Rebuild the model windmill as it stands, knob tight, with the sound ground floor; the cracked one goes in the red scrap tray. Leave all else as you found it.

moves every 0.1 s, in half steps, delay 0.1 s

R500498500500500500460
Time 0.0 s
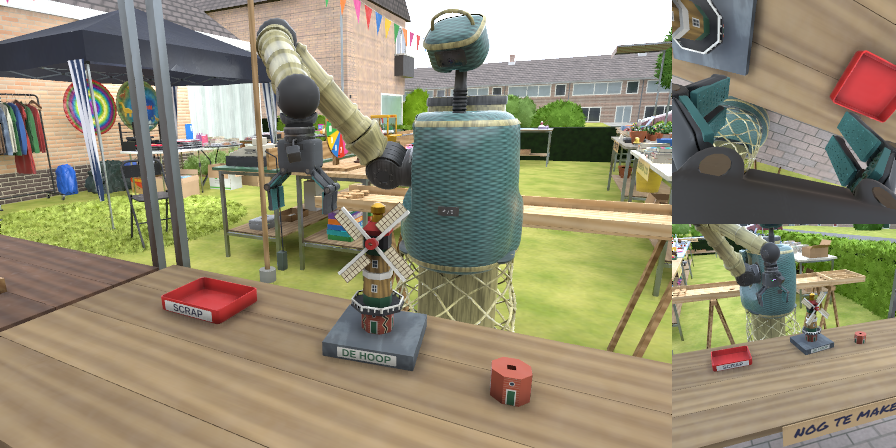C514 R481548472500600501407500537112e457446581

R508484501500516500460
R521462506500542500460
R536436507500568500460e562446516
R547414505500590500469e587432519
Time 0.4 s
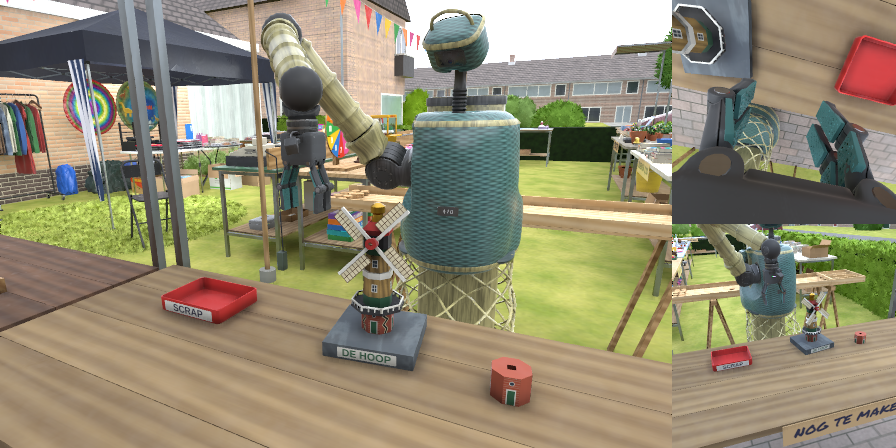C514 R484543473500600501417500556066e462442582

R550408497500600500500e608426514
R554410488500604500500e619430506
R553414477501604498500e626440493
R552422468501604498500e631450480
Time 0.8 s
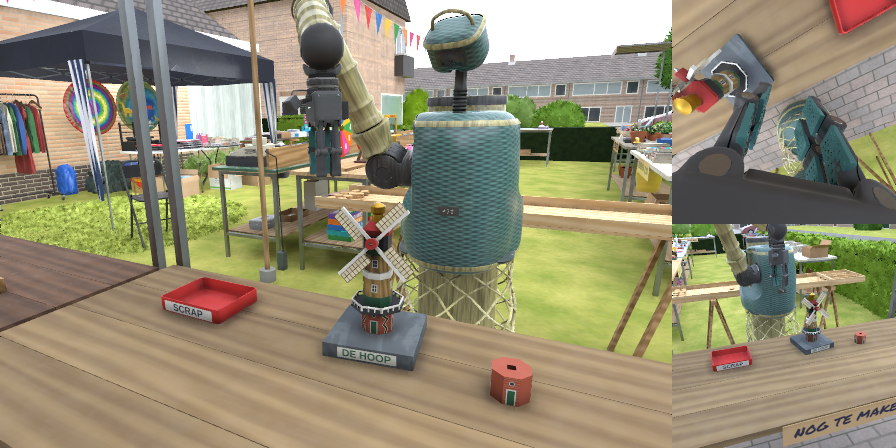C514 R493526472500600500470500595040e484427585

R553434455500604500500e634460466
R552448445500604500500e635474452
R551470438500604500500e631488439
R548494433500604500500e625502427
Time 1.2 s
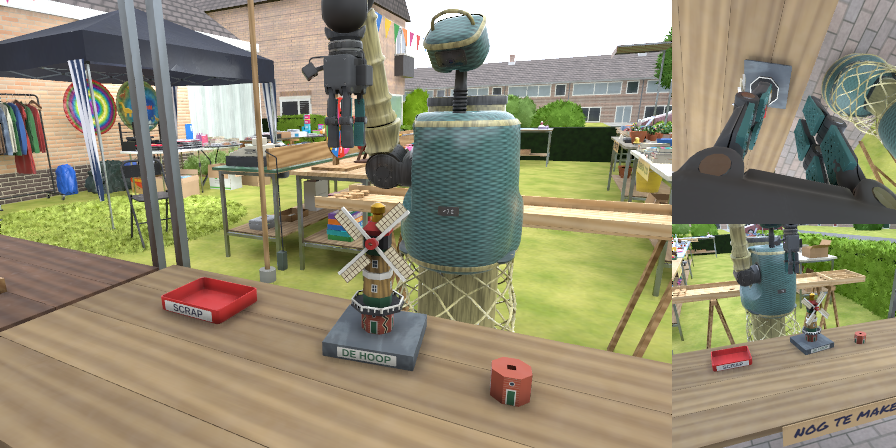C514 R504511463500600500547500588040e513418578

R546522432500604500500e620514418
R546552434500604500500e616524417
R540566449498592499500e598530425
R530562464498570499500e573528446
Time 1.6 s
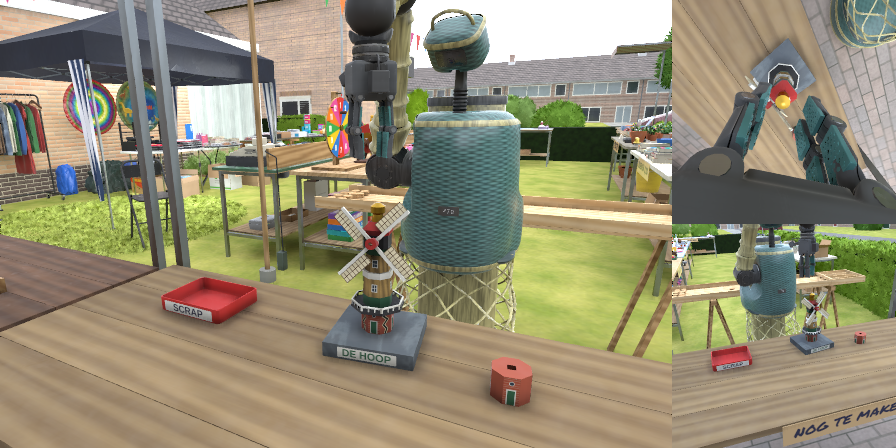C514 R516517446500600501598500519040e540421560

R517542483498544499500e544518467
R504518495
hold
R499500502500500500500
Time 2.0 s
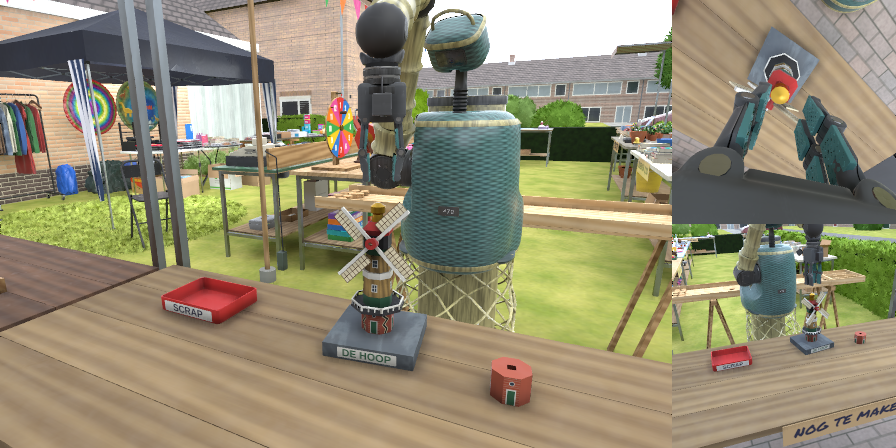C514 R519524443500600500600500492040e551425552

R500500500
R500500500500500500495
R498510499
R498524499500498500500
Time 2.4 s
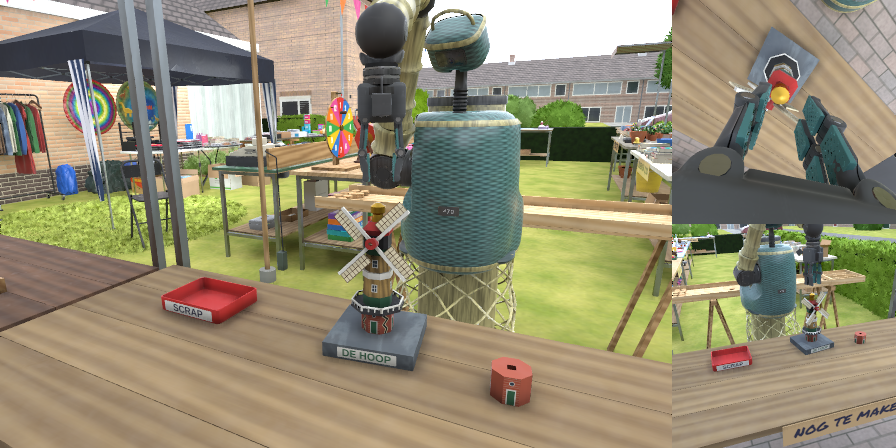C514 R519524443500600500600500492036e551425552

R496540499
R494548498
R496548500
R496542499502498501500e491508484
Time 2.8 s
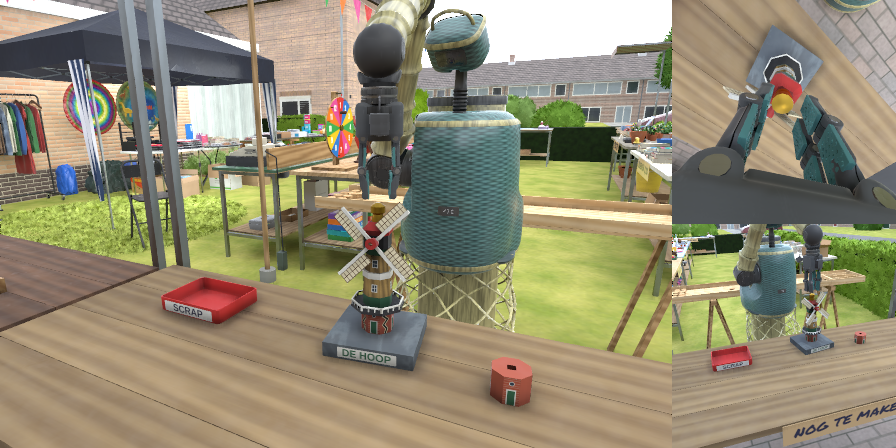C514 R518533443500600500600500492035e550427549

R498528499
R498512499
hold
hold
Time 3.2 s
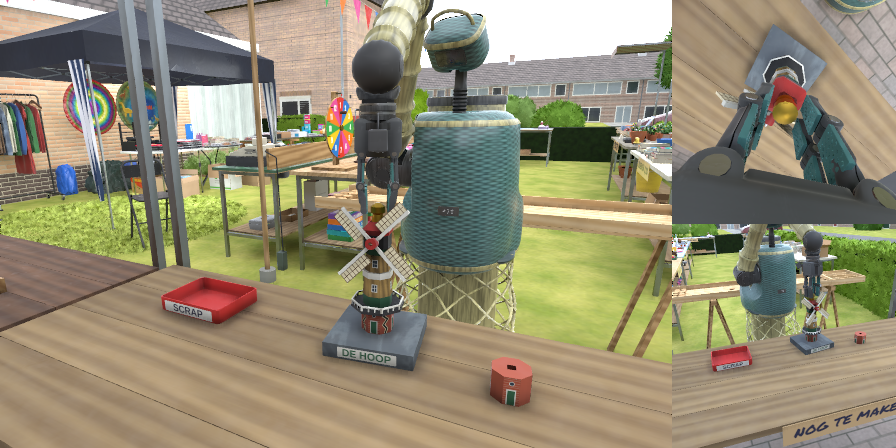C514 R518538443500600501600500493035e549428546

hold
R502498501
R502496501500500500480
hold
hold
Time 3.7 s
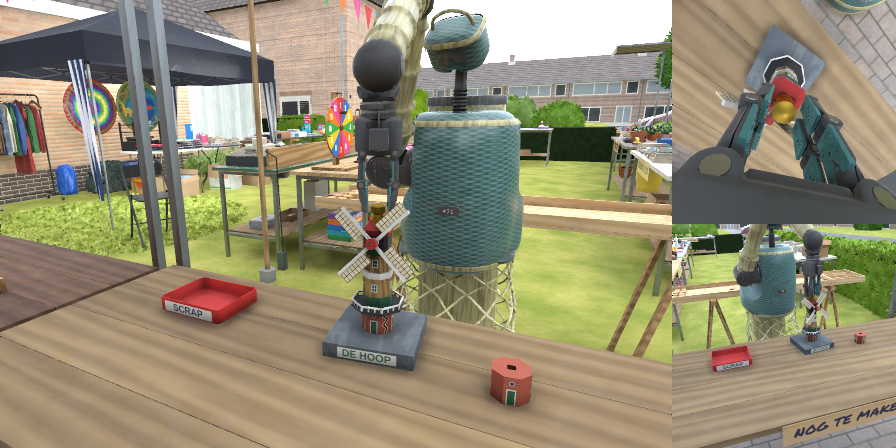C514 R518538443500600501600500493029e549428546

hold
R500500500500494500500
R500500500500460500500
R500500500500422500500e431492515
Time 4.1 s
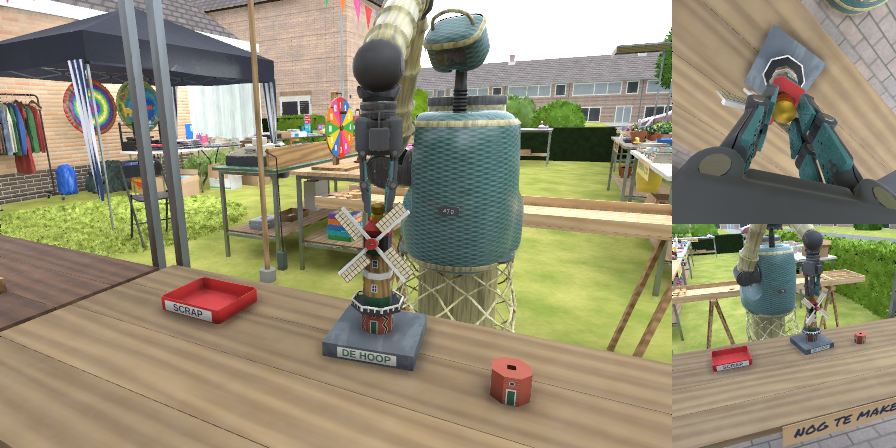C514 R518538443500600501600500499025e549428546

R500500500500400500500
R500500500498390499500e396496517
R500500500499384497500
R498500499501384498500e387510512
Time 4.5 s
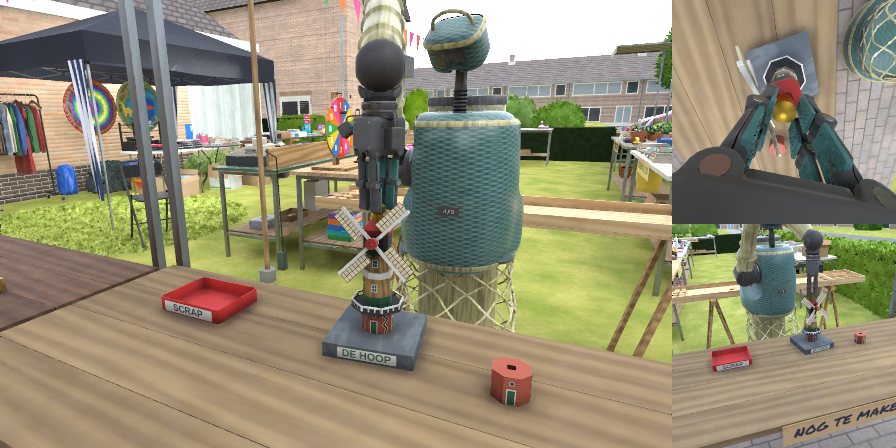C514 R518538443499600500572501569025e532426550

R498500499501386498500
R498500499501386498500
R498500499501386498500e395530502
R498500499501384498500
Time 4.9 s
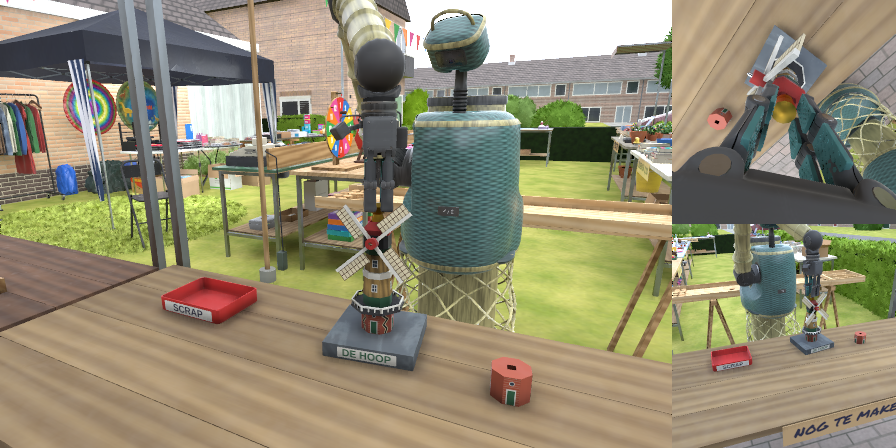C514 R518538443499600500493500600025e510429552

R498500499501384498500e401542498
R498500499501386498500
R498500499501386498500e415548492
R498500499500386500500
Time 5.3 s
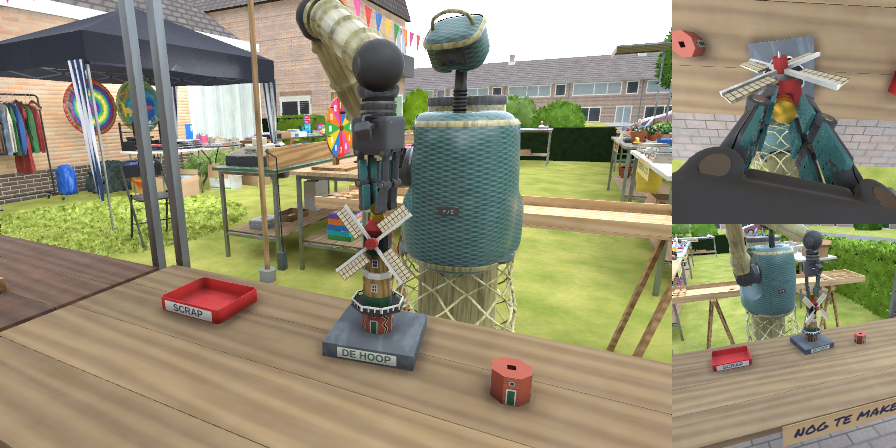C514 R518538443500600500419500558025e489438552

R498500499500384500500e427552490
R498500499500384500500
R498500499501386498500e436554489
R498500499501386498500
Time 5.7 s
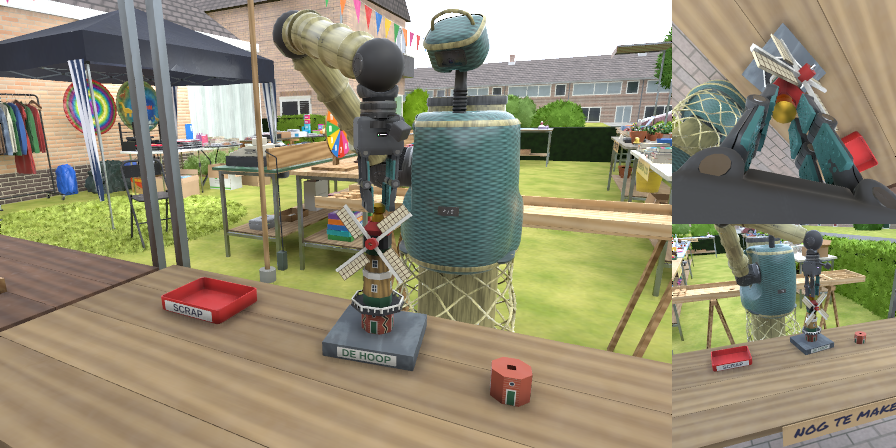C514 R518538442500600500403500475025e474448550

R498502499501386498500e449554488
R498502499501388498500
R497502501500390500500e460550487
R497502501500392500500
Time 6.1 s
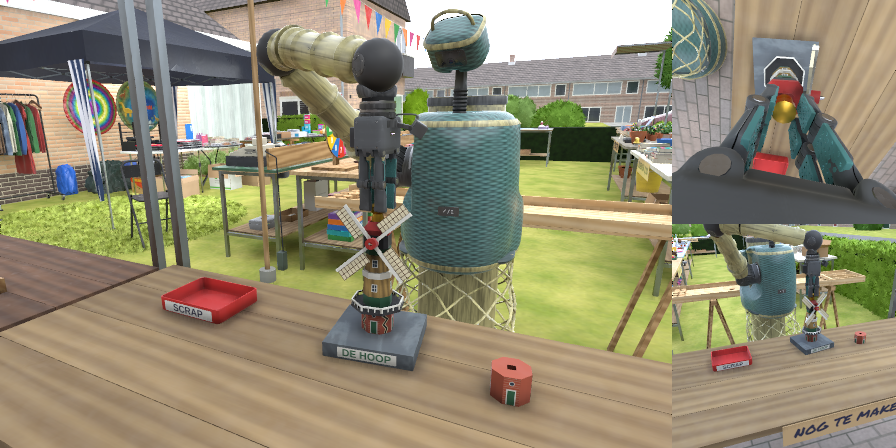C514 R518538442500600500456501410025e463459547

R497502501500390500500e466546488
R497502501500390500500
R497502501500392500500e474542488
R497502501500394500500
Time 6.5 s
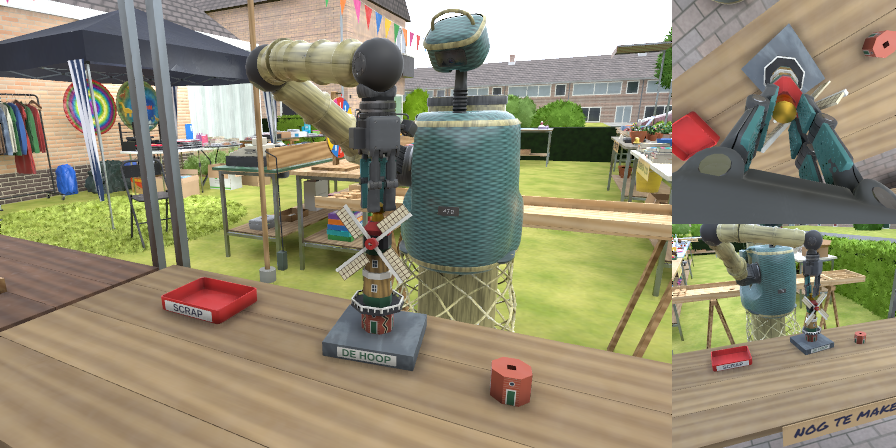C514 R518538442500600501536500407025e456469545

R497502501500394500500e479540488
R497502501500396500500
R497502501500396500500e481538489
R497502501500396500500
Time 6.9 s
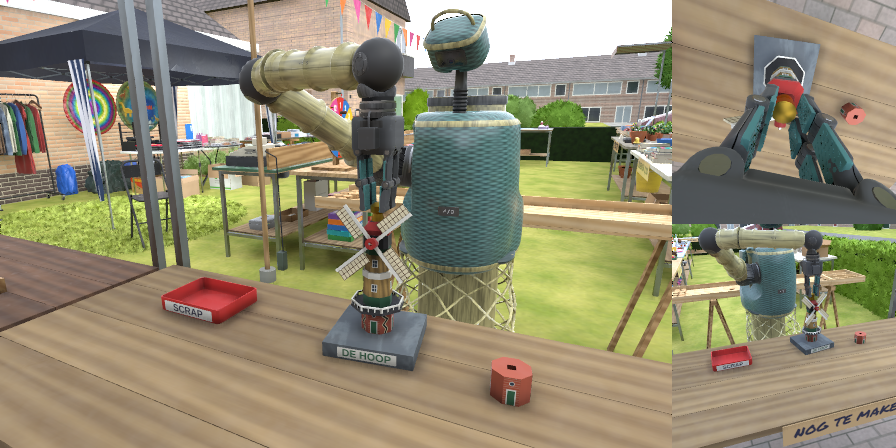C514 R518537442500600501592500461025e451477542

R497504501500396500500e484536490
R497504501500400500500
R497504501500412500500e490528492
R497504501500448500500
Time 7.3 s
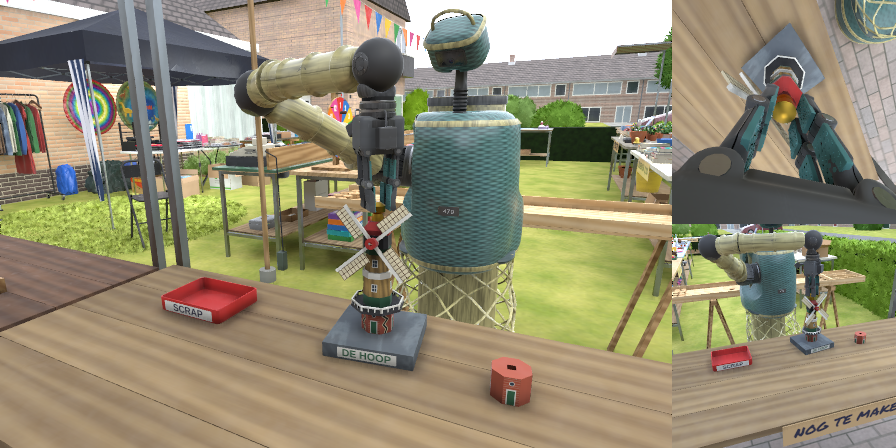C514 R518537442500600500593500536025e448484540

hold
hold
R497504501502500501510
hold
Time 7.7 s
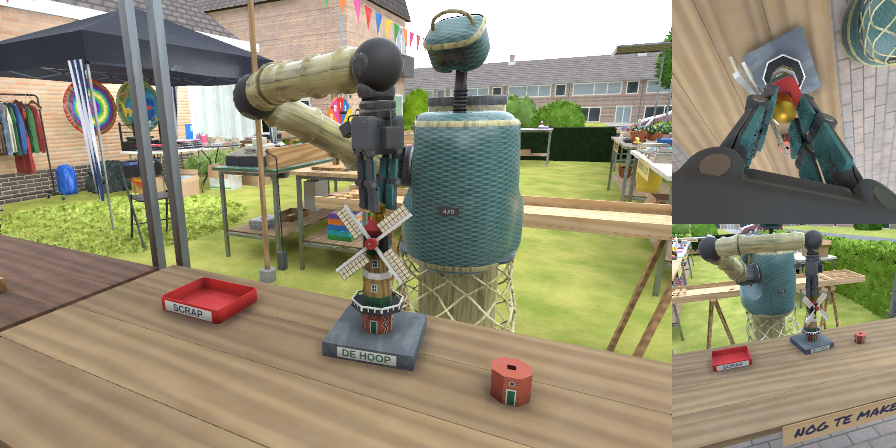C514 R518537442500600500587500550025e447487540

hold
R502500501500502500500
hold
R504494500500524500500
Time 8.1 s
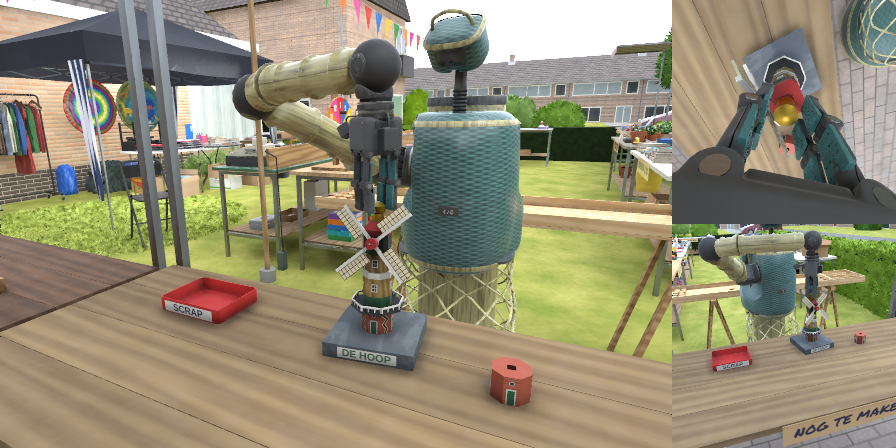C514 R517538442500600500587500549035e447487540

R504488500502562501500e512476502
R504482500502588501500e515468506
R503486499499598502500e516464510
R503492499500604500500e516464510
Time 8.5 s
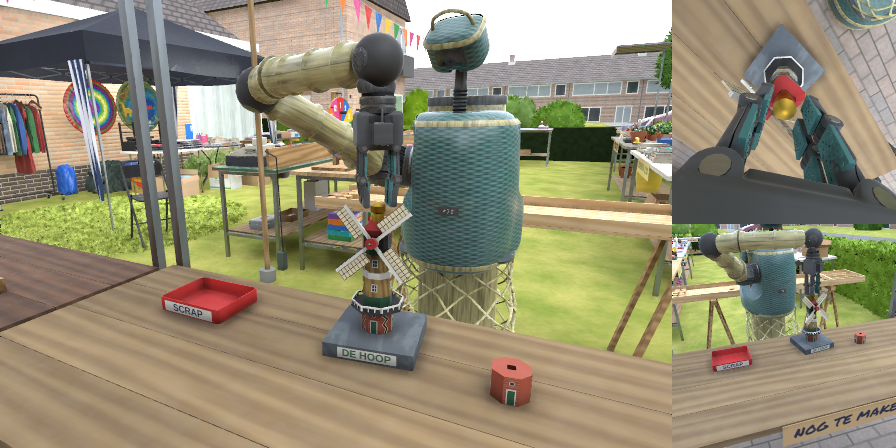C514 R518536442500600501599500511035e449482540

R503496499500606500500e517464511
R502498501500608500500
R500498500500608500500e519462513
R500498500500608500500
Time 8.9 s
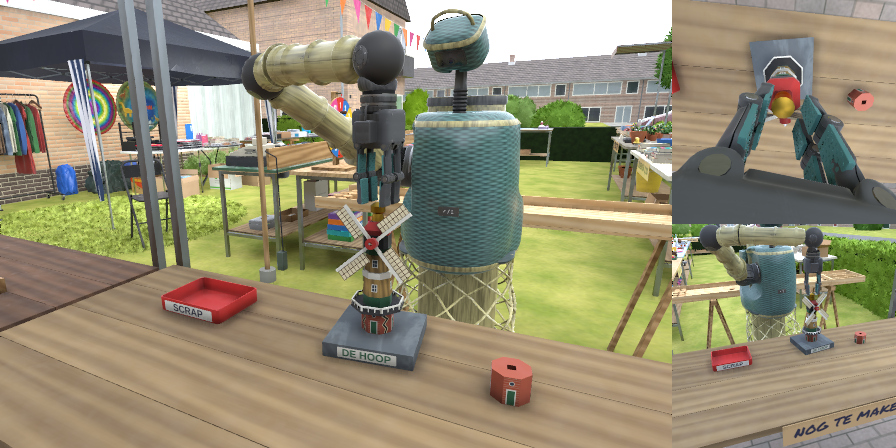C514 R518535442500600501577500437035e453474543

R500500500500608500500e524462511
R502500501500608500500
R502498501500608500500e528460510
R500498500502608501500
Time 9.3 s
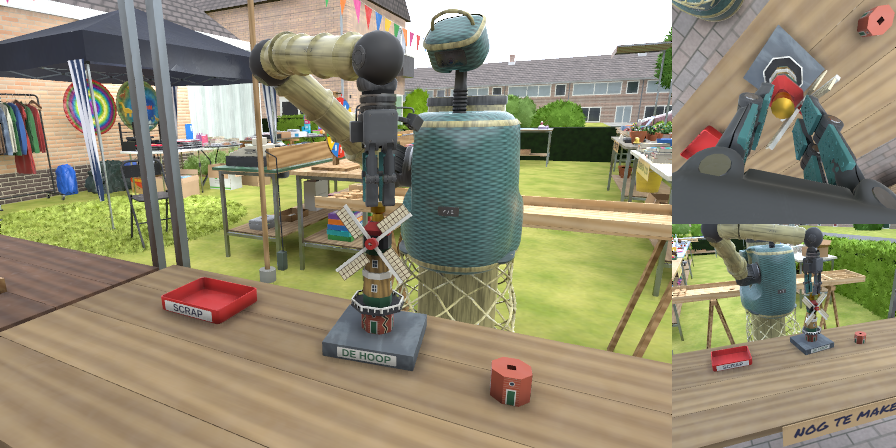C514 R518535442501600501496501400035e458465546

R501500498500608500500e534458511
R502498501500610500500
R502498501500610500500e543454511
R502498501500612500500
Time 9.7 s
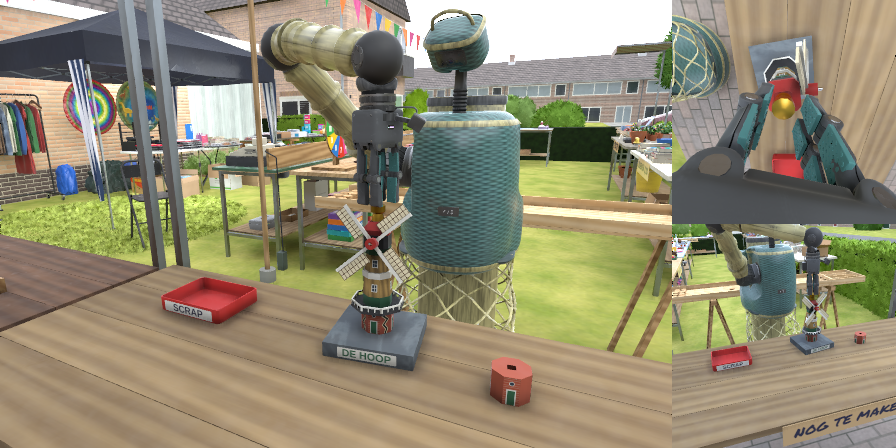C514 R518535442501600501423501436035e466456548

R501500498500614500500e552452510
R500498500502612501500
R500498500502612501500e562454510
R502498501500614500500
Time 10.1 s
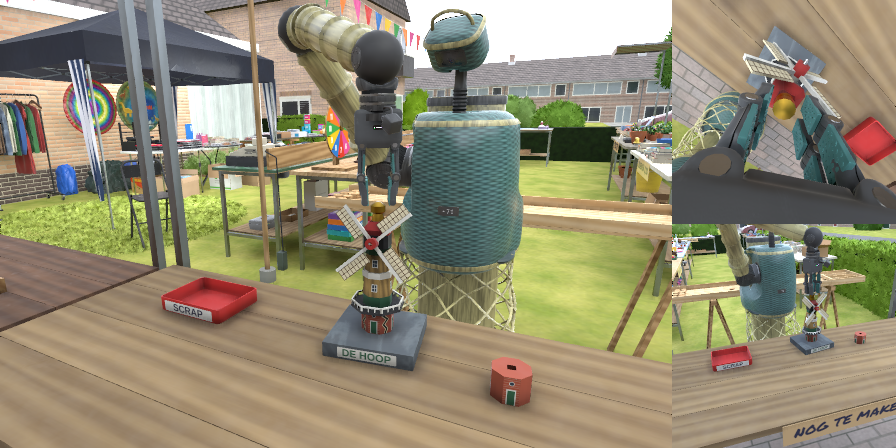C514 R518535442501600501401501516035e477445551

R502498501499614502500e572454507
R502498501500614500500
R501500498500614500500
R500500500500614500500e589466501
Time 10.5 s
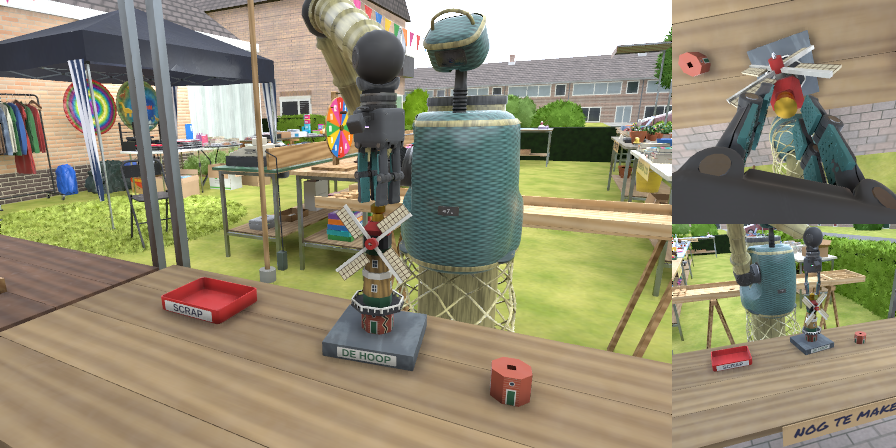C514 R518535442501600500449500586035e493435552

R502498501500612500500
R500500500500612500500e593474496
R501502498500612500500
R502506501502612501500e598486489
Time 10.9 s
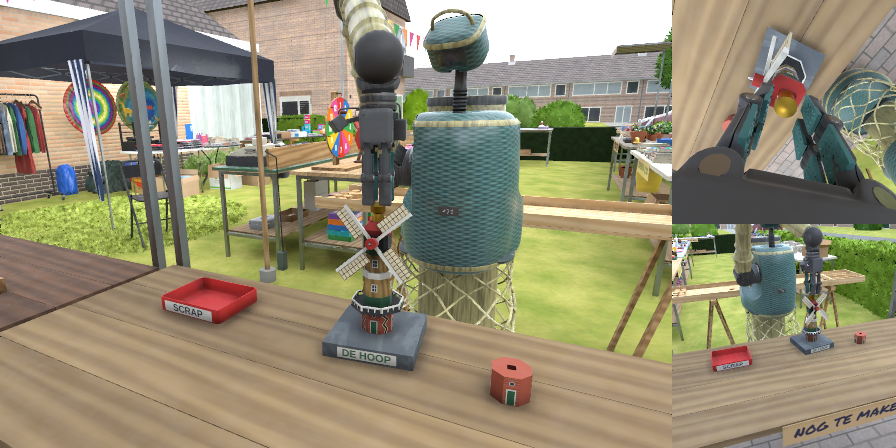C514 R518535442501600500532500595035e513428552

R502512501502606501500
R500516500500592500500
R500512500499556502500
R502504501499520502500
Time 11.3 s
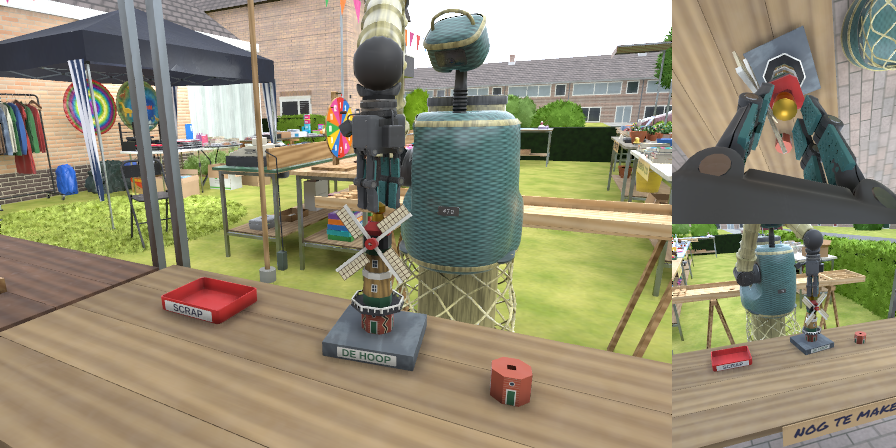C514 R518537442500600501587499549035e533426549

hold
hold
R499500502e489500502
R497502503500500500480e489500502
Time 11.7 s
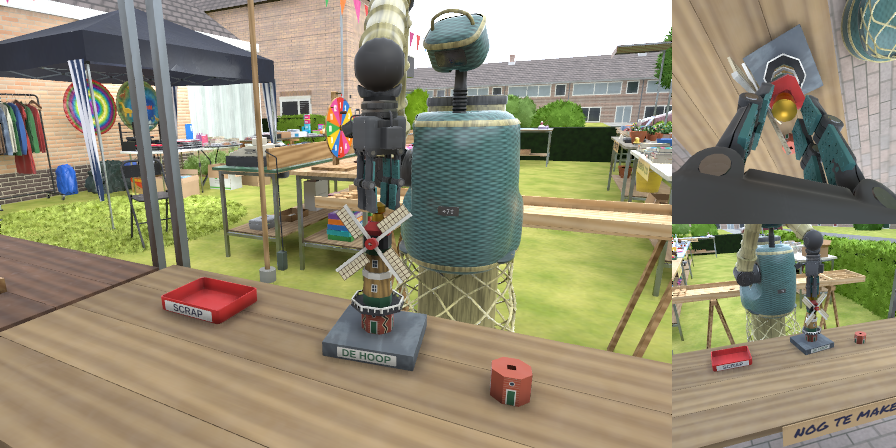C514 R518538442500600500589500545035e537426549

hold
R500500500
hold
R501498498500492500500
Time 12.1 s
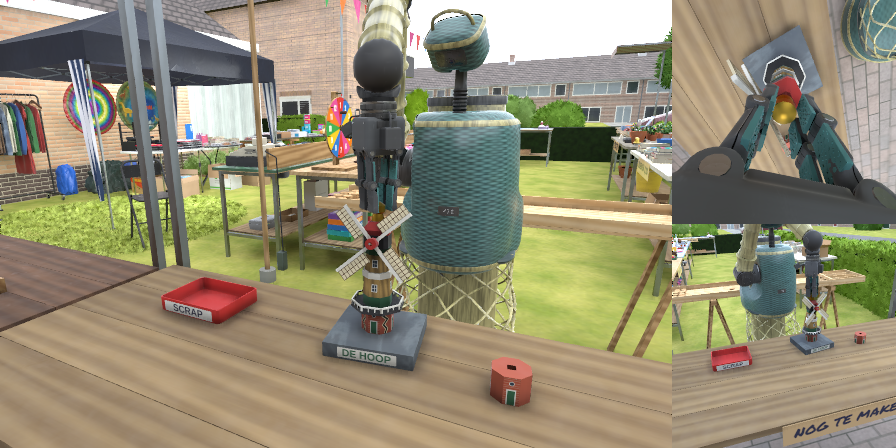C514 R518538443500600500589500545025e535426549

R501498498500460500500
R501498498500424500500
R501498498500400500500e407506510
R501498498500390500500
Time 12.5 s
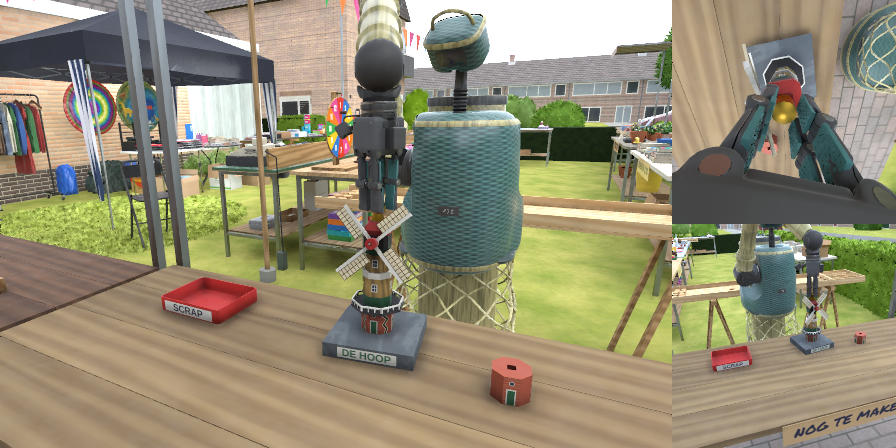C514 R518538443499600501566500576025e529427550

R501498498499386497500e390520509
R501498498501384498500
R501498498501384498500e395534502
R501498498501386498500
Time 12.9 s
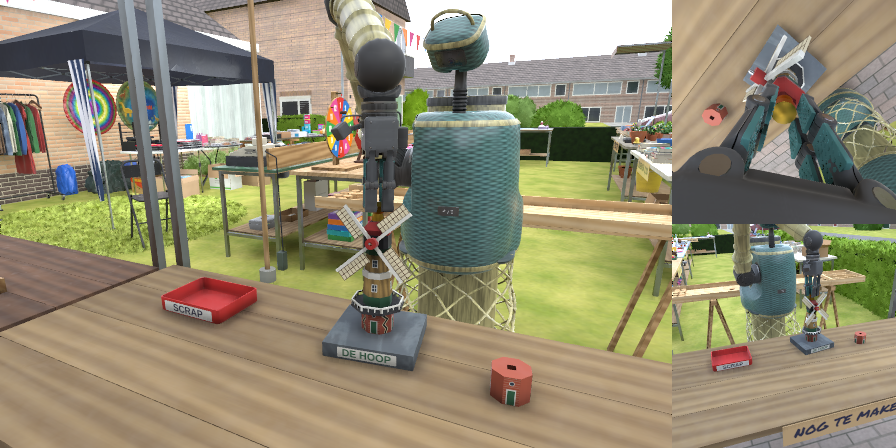C514 R518538443499600500496500600025e508430552

R501498498501386498500e403542496
R501498498501384498500
R501498498501384498500
R501498498501384498500e420552492
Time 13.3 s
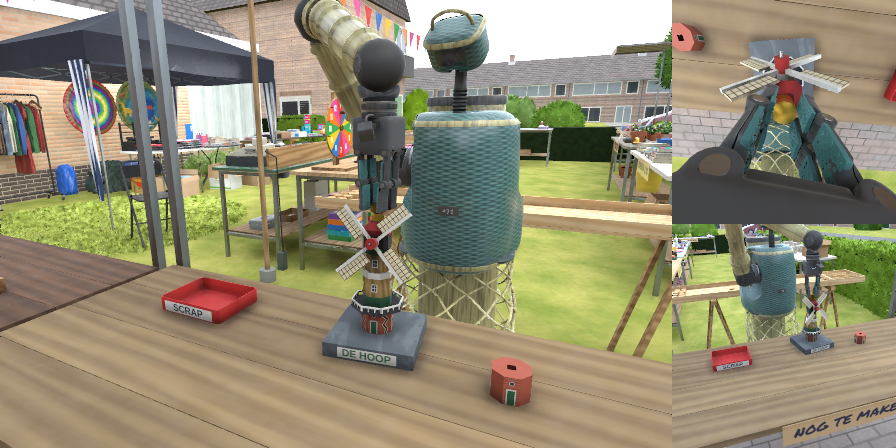C514 R518538443499600501415499553025e488438551

R501498498501386498500
R501498498501386498500e431554490
R501498498499384497500
R501498498499384497500e442556489
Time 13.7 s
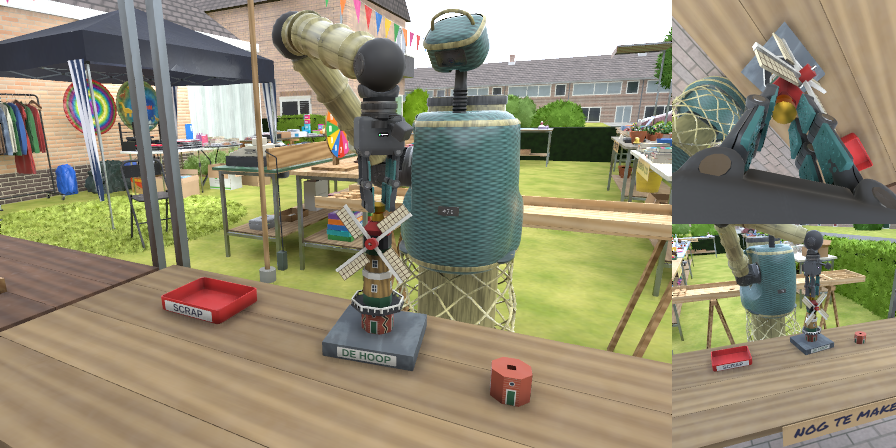C514 R518538442499600501402499481025e473449549

R501498498501386498500
R501498498501386498500e454552487
R501498498501386498500
R501498498501388498500e462550486
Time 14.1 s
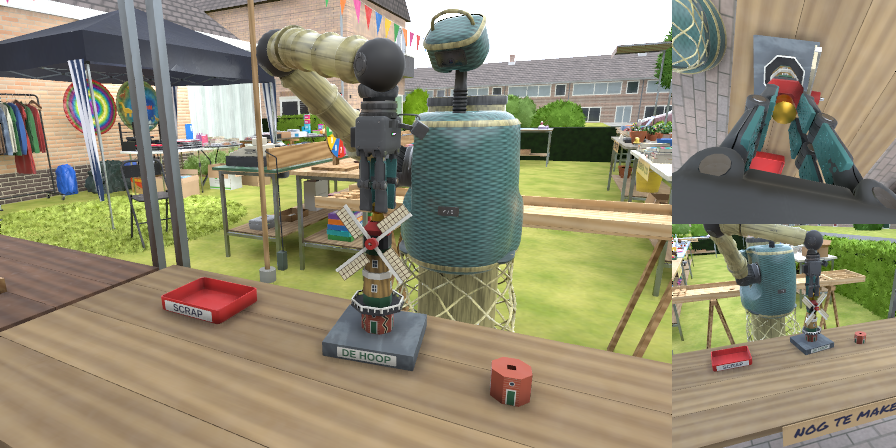C514 R518538442499600501460500408025e463459547

R501498498501390498500
R501498498501392498500e471546487
R501498498501390498500
R501498498501390498500e475544487
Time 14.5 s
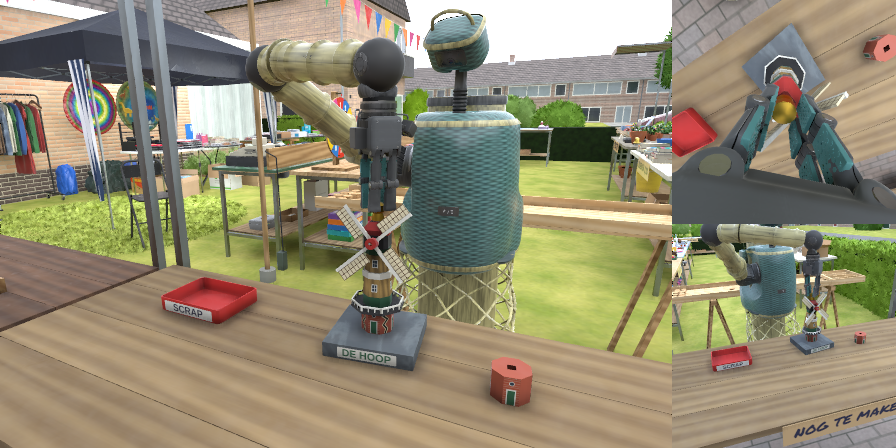C514 R518538442500600501540501408025e456469544

R501498498500390500500
R501498498500392500500e481540489
R501498498500392500500
R501498498501394498500e483536489
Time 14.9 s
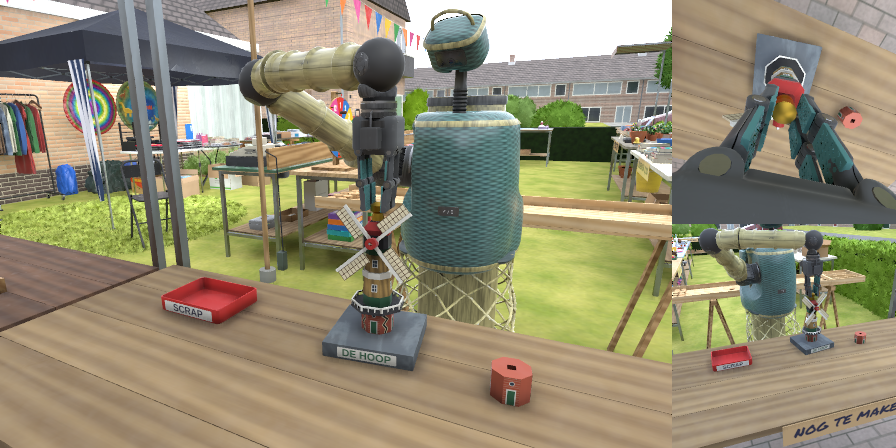C514 R518537442499600501594501467025e451478542

R501498498499396497500
R501498498499402497500e486534491
R501498498498422499500
R501498498500460500500
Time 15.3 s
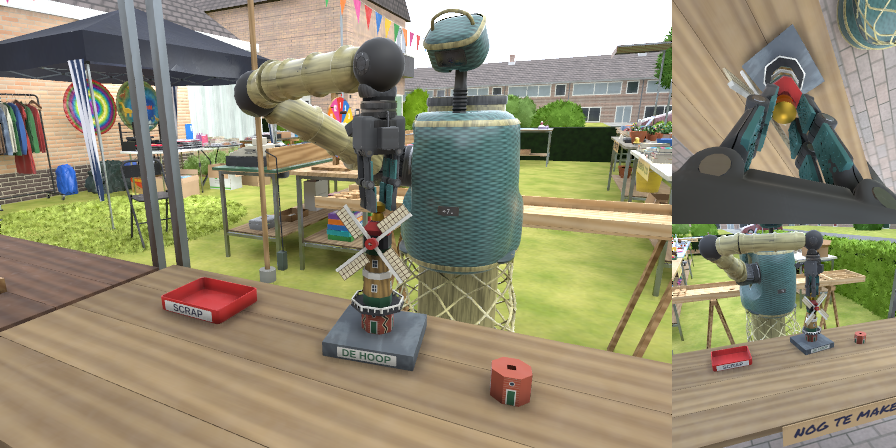C514 R518537442499600501592500540025e448485539

hold
hold
R501498498500500500510
hold
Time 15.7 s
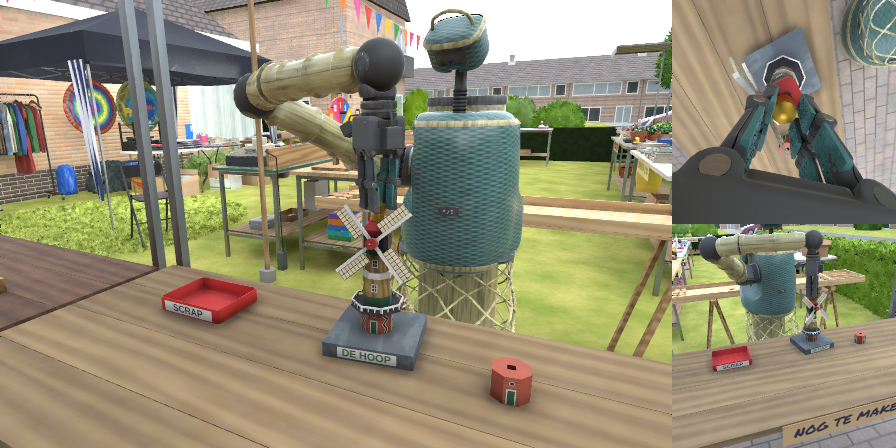C514 R518537442499600501587500549025e448486539

hold
hold
R500498500500504500500
R500492500500534500500e500492504
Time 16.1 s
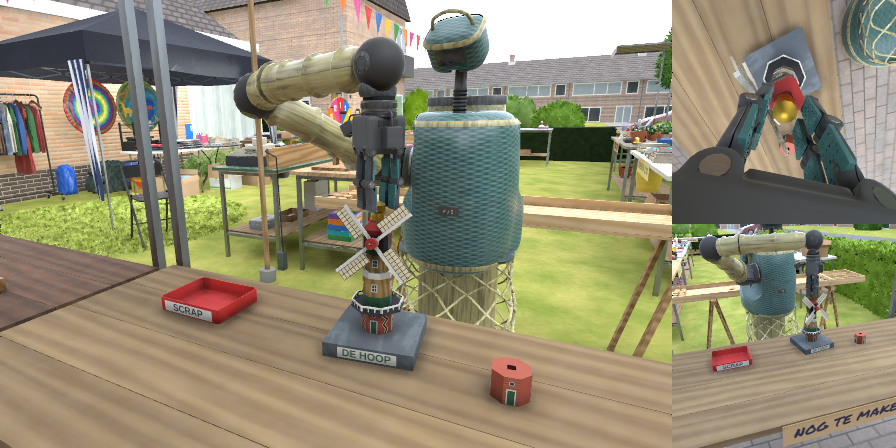C514 R518537442499600501588500548035e448486539

R502486501500570500500e507478509
R502486501500594500500e512466513
R500488500500604500500e514464514
R500492500500608500500e515462512
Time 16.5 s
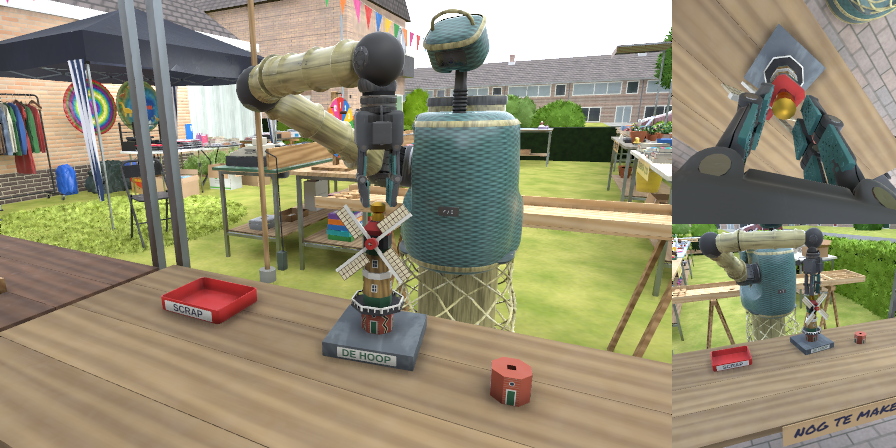C514 R518535442500600501600500495035e450482540

R500498500500608500500e517462513
R502498501500608500500
R502498501500608500500e519464511
R500498500500608500500
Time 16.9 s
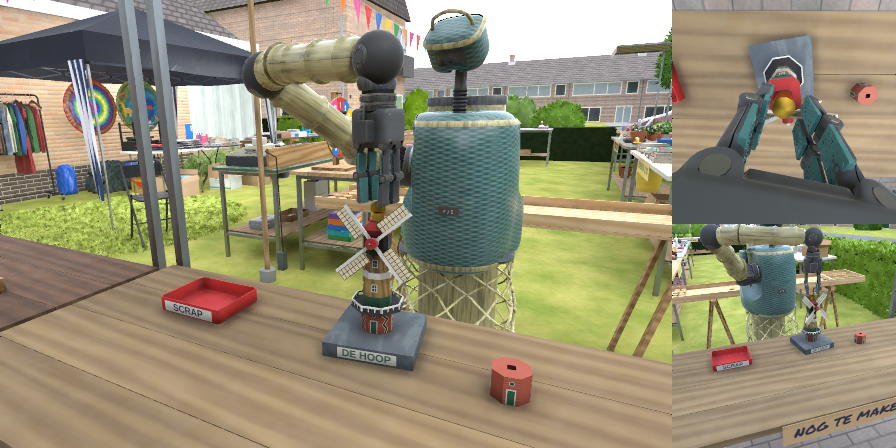C514 R518534442500600501564501423035e453473543

R500500500500608500500e524462511
R502498501500608500500
R502498501500608500500e527460512
R500498500502608501500
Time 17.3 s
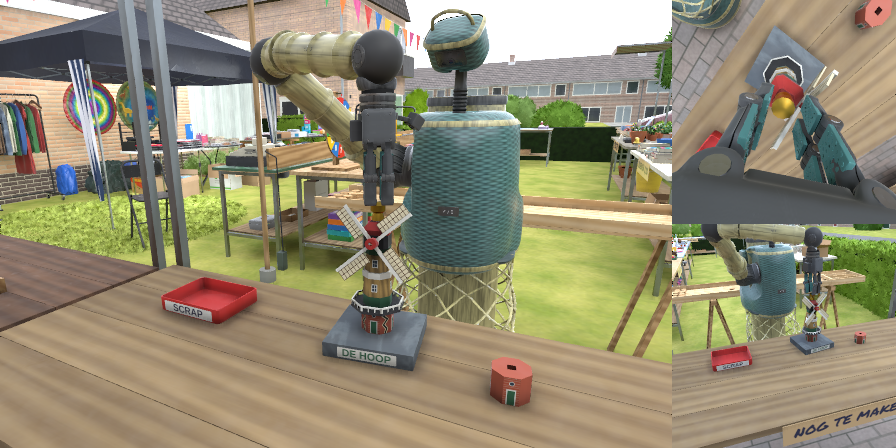C514 R518534442501600501487501401035e458464546

R500500500502610501500e536456511
R502500501500612500500
R502500501500614500500e544452514
R500498500500614500500
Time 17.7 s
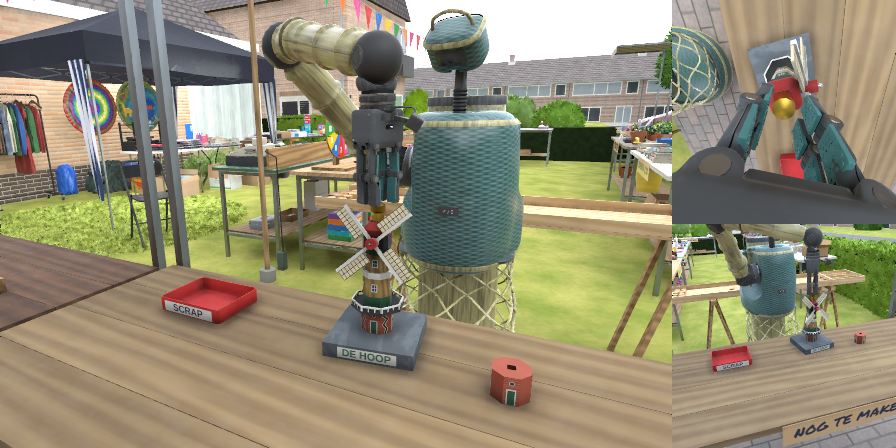C514 R518535442501600501418501443035e466455549

R501498498500612500500e553452511
R502498501500612500500
R502498501502614501500e563454508
R500498500502614501500
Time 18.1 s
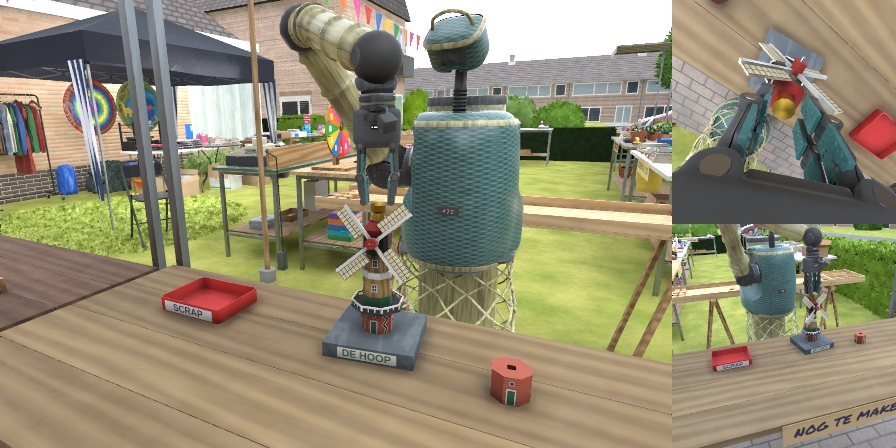C514 R518535442501600500403501526035e478444551

R500500500500612500500e574456506
R500500500499612502500
R502498501499614502500e584462503
R503498499500614500500
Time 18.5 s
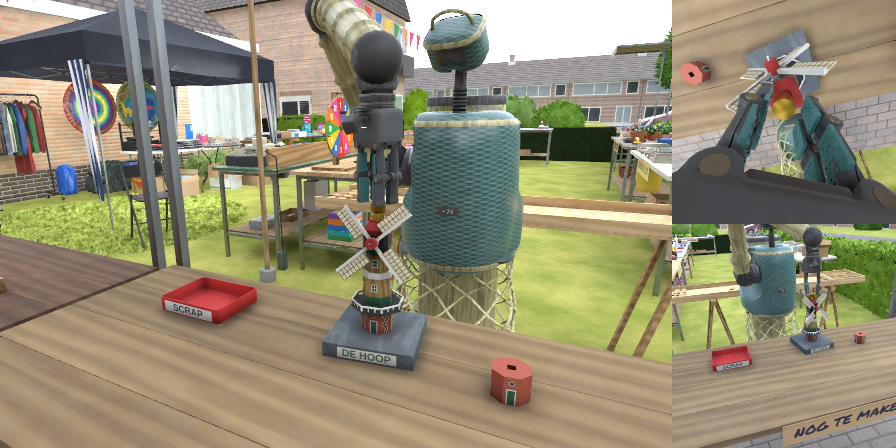C514 R518535442500600500457500590035e495434553

R500500500500612500500
R500502500500612500500e596476495
R502504501500612500500
R499510502500608500500e596488488
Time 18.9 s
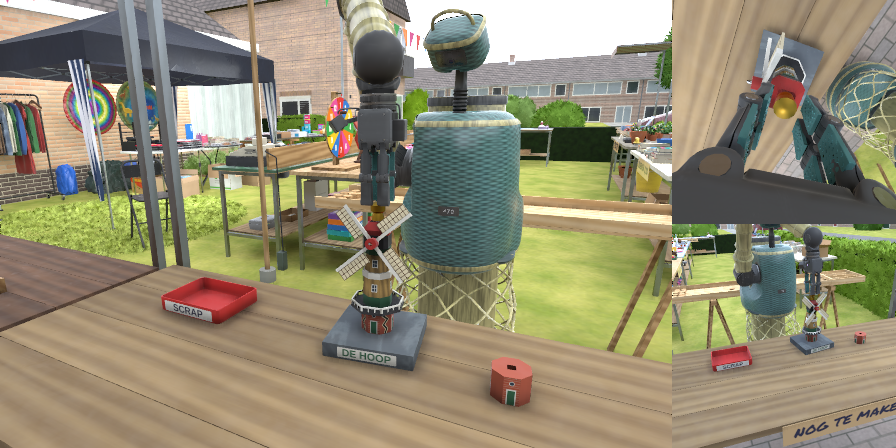C514 R518535442500600500541500591035e515428552

R500514500500600500500e587496485
R500514500500576500500e567500486
R500508500500536500500e534502493
R499502502500510500500e510500497
